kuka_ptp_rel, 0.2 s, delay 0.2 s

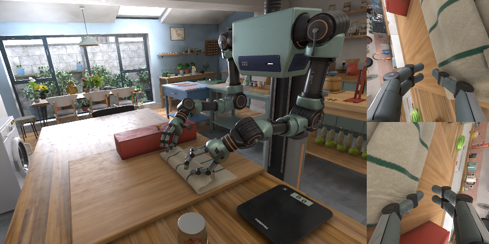R joints -6 -7 106 27 -54 -43, 551 -102 83, 70 43 -57, 48 30 82, 16, tips 0 -17 146, 12 16 146, -12 15 147. L joints -6 -6 105 29 -54 -43, 551 107 82, 70 -44 -56, -47 30 -83, 15, tips 0 17 146, 12 -16 147, -12 -16 147. Torso joints 896. Base. Camera 859 660 463, -44 -84 -31, -87 48 -6

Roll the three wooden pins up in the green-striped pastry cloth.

R: PTP_REL {A1 -5.55, A2 -0.19, A3 4.81, A4 1.46, A5 -0.57, A6 -2.42}
R: GRIP(15.6)
L: PTP_REL {A1 -5.49, A2 0.45, A3 4.75, A4 2.03, A5 -0.34, A6 -2.01}
L: GRIP(15.1)
